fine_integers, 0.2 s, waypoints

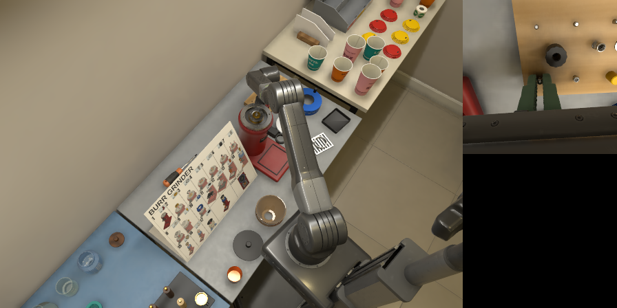R 633 -392 40, 0 0 -100, 16 -99 0, 8. Base. Camera 37 448 1450, 32 -35 -88, -69 -73 3
63287,-39187,4014,-31289,-2519,56,798,0,0,0

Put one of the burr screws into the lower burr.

63353,-39181,5080,-31302,-2514,42,576,-11,14,2
